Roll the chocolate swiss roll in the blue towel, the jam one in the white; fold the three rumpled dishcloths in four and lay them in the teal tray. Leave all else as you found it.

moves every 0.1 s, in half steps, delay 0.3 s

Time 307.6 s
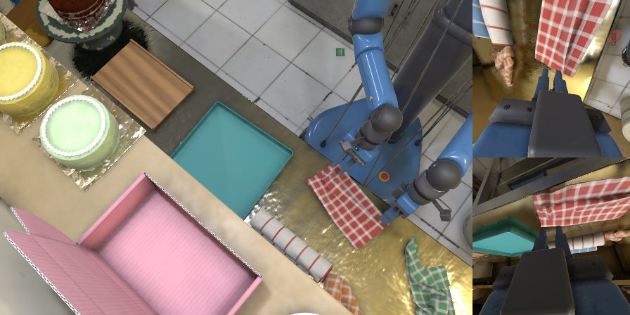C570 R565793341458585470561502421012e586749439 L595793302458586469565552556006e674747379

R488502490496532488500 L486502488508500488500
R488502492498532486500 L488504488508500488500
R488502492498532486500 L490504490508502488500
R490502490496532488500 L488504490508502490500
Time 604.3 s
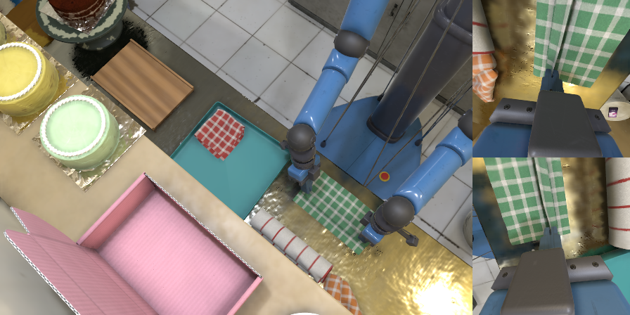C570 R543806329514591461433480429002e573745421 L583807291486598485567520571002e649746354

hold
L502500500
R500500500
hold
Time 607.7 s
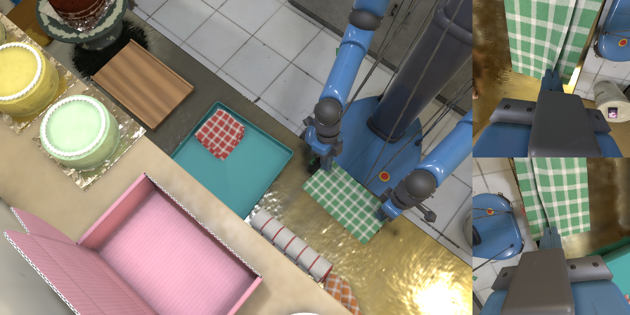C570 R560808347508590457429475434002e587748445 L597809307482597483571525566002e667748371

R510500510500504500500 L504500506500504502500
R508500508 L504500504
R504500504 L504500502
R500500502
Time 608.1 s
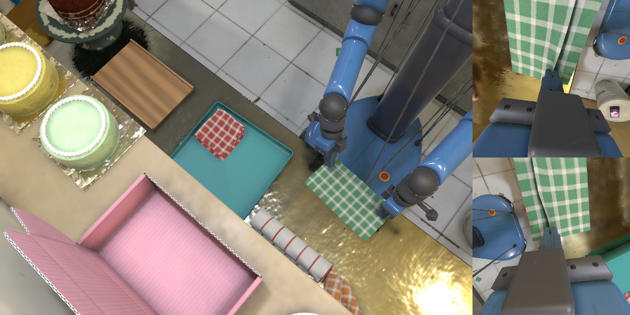C570 R563808350507590457427475436002e589748449 L599809309481597484573525564002e669748372

hold
hold
hold
hold
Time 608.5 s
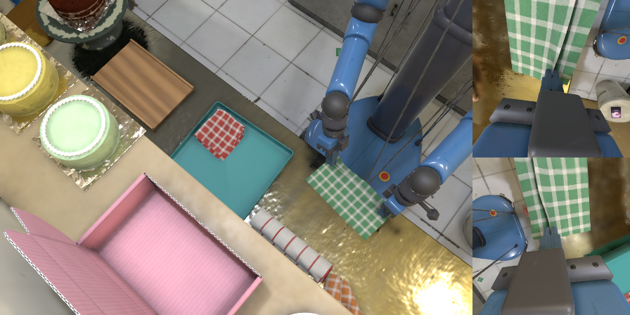C570 R564808351506590457427475437002e589748451 L599809310480597484573526563002e670748373

R500500500500500500518 L500500500498500500518
hold
hold
hold
hold
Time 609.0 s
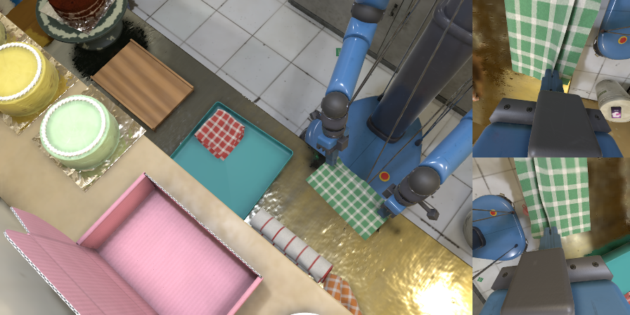C570 R564809351507590457427475437005e589748451 L599810310480597483573526563002e670748373

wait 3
R502498500 L502498502
R508488506 L510490508
R516478514 L516478514
R520472520500502498500 L516470516500502500500
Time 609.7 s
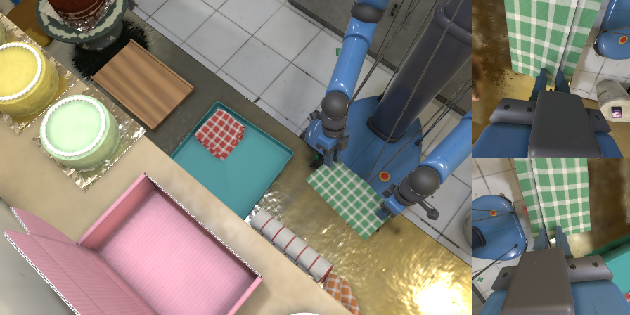C570 R564809351507590457427475437020e589748451 L599810310480597483573526563020e670748373

R520472522498504496500 L510466512500504498500
R516472522498508490500 L500464508500510498500
R508476520498514482500 L494464508500516496500
R502480518496518476500 L490466508500522496500
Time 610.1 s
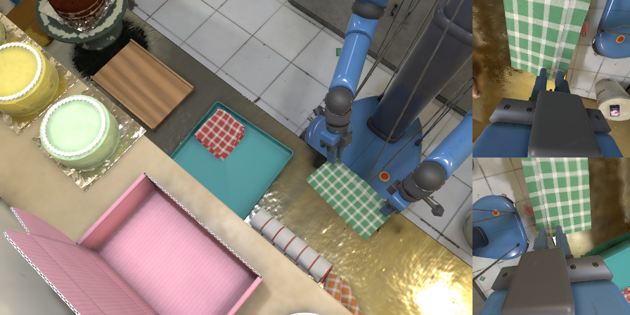C570 R566804354507590457426475437020e590748454 L602806312480597483574526562020e673748376

R500482520496522472500 L488468508500526494500
R500484518496522472500 L486474510500528494500
R500490516496522472503 L486480512500528496500
R500496512498520474500 L486488510500524496500
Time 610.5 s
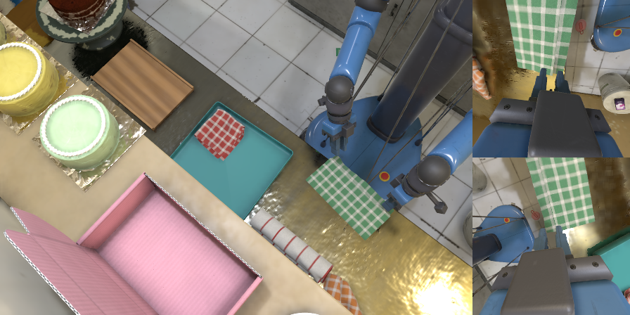C570 R569799358513588454418483445020e593747459 L601798314481597485581524553020e672748375

R498500510498520476505 L484492510500522496500
R498500510496518478500 L484496510500522496500
R498500510496518478500 L482496510500522496500
R498502510498518478500 L478496510500522496500
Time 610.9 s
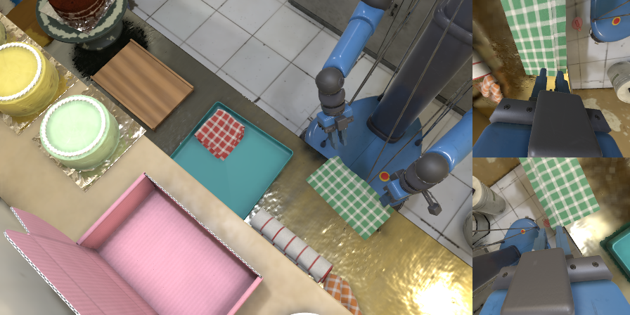C570 R569797362523582448408500460023e597746460 L598793316482598489591521536020e670748373

R496502510498518478505 L476496510500522496500
R496502508496518478500 L476496510500522496500
R496502508496518478503 L474496508500522496500
R498504508498518478500 L474496508500520496500
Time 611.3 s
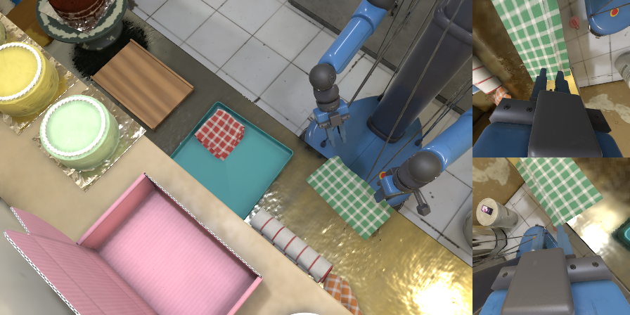C570 R568797364529577442405516474025e600745461 L594792318483598491596518520020e667748370

R498504508498518478500 L472496510500520496500
R496504508496518478500 L472498510500522496500
R496504508496518478505 L470498510500522496500
R498504508498518478500 L470498510500522496500
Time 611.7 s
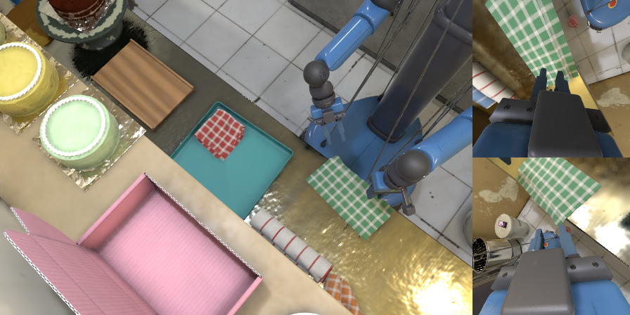C570 R567798366533570436406532486033e603745460 L588791320485599494599515503020e663749367

R498504506498518478503 L468496510500522496500
R498506504496518478500 L470498510500522496500
R498506504496518478500 L470498510500522496500
R500504504498518478500 L470500512500520496500
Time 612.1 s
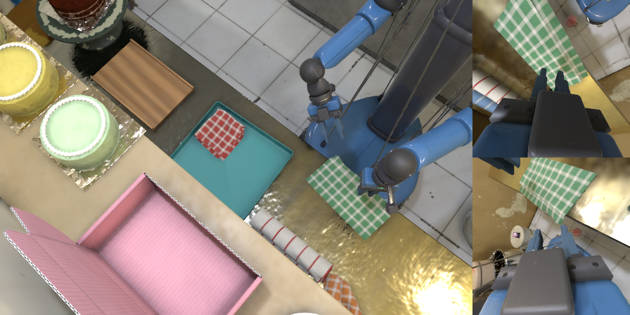C570 R567798368535562430412547498038e606745459 L582791323488599496598512487020e657748364

R500504502498516478504 L468500512500520496500
R500506502496518478500 L468498512500522496500
R498506502496518478500 L470500512500522496500
R500508500498518478500 L470504514500522498500
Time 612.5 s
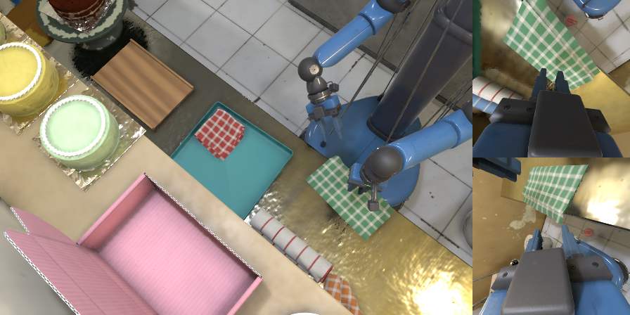C570 R566800368534554423422562508041e608744458 L575791325491600498595508471020e651747361

R500510500498518478500 L470506514500522498500
R500510500496518478500 L468510516500522496500
R500512500496518478500 L466514516500520496500
R500514500496518478500 L466518516500520496500
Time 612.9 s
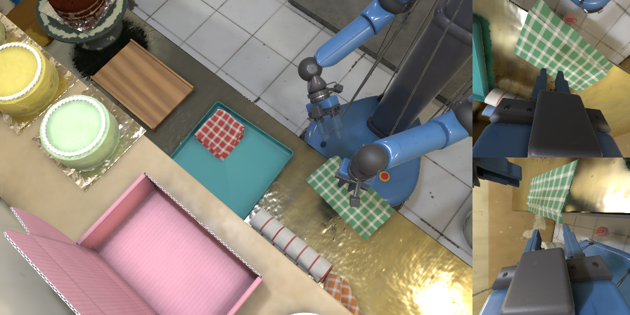C570 R566801369532547418435574516045e609744458 L568791328493600499589506455020e645746360

R500514500496518478500 L466518516500522496500
R500516500498518478500 L466520518500522496500
R500516500498518478500 L466522518500520498500
R500516498496516480500 L468522516500520498500
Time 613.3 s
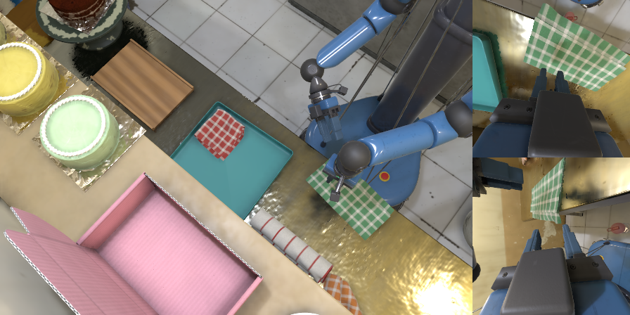C570 R566804369528539412451585522045e610744457 L561794331496600500581503441020e638744358

R500514498498514482500 L472520514500518498500
R500510500498512486500 L476516512500514498500
R502508500498508490500 L484510510500510498500
R502504500 L492504504
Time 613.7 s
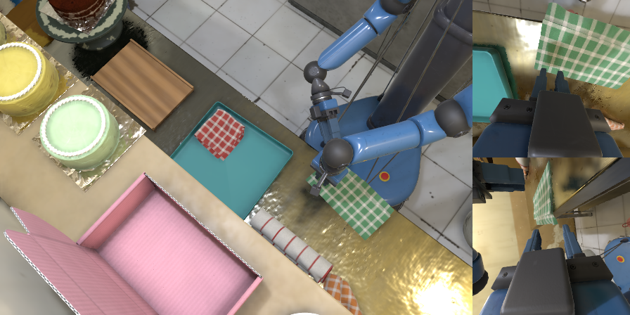C570 R566808368522532408469592525045e610744457 L554799335499600500570500429020e631742358

hold
hold
hold
R500500500500504496500 L504496498500492500500
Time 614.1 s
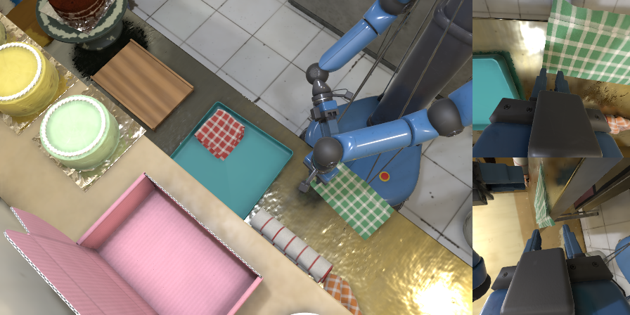C570 R566809368518530406478594526045e610744457 L550802337501600500564499423020e627740358

R502500498502508494500 L508494496500482500500
R504500496502512492500 L512490494500472500500
R506500496502514490500 L516486494500466500500
R506502496502516490500 L518488494500466500500
R506502496500516492500 L520488492500464500500
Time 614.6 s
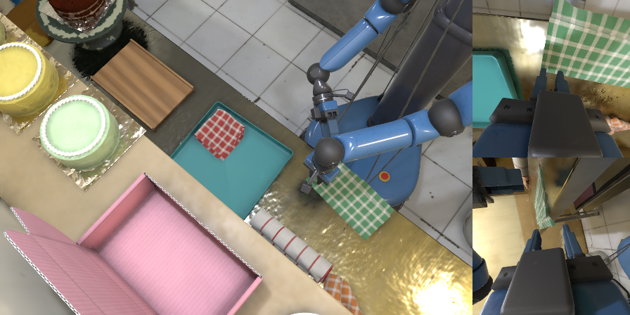C570 R566810368516530406481595527045e610744458 L551801337501600500569500428020e627740358

R504500496500514492500 L518488492500464500500
R504502496502512492500 L520490492500464500500
R504502496502510494500 L520492492500464500500
R506502496500508494500 L520492490500466500500
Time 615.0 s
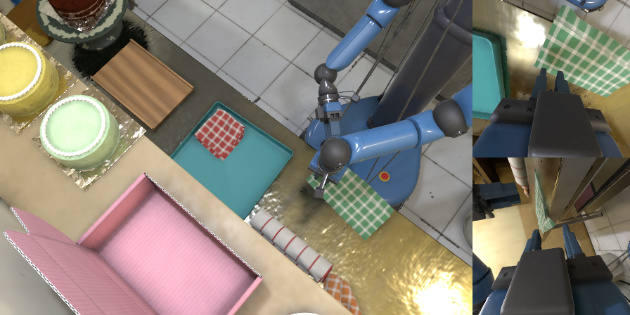C570 R568810367508530405491595529045e611742463 L554799335500600500586500449020e631742358

R506502496500506496500 L522492490500466500500
R504502496 L524494492500464498503
R504502496500502498500 L524496492500464498500
R504502494 L524496490500464500504
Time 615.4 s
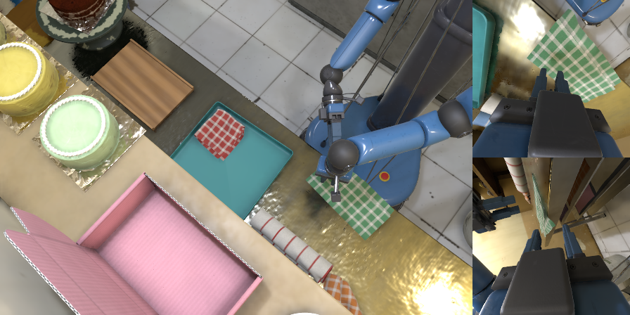C570 R569810366502530405499595530045e609742468 L559797333500600500597500474020e634743358

R502502492500500500500 L526496490500464500500
R502502490 L526496490500464500500
R502502490 L528498490500466500500
R500502490 L530498490500466500503
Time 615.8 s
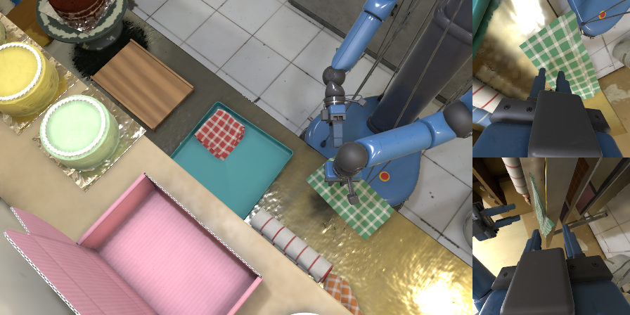C570 R570811365501530405501595530045e607742469 L564796331500600500600500501024e638744358

R498502490 L532498490500464500500
R500504488 L530498488500464500500
R500504488 L530498490500464500500
R498502490 L528498490500464500500
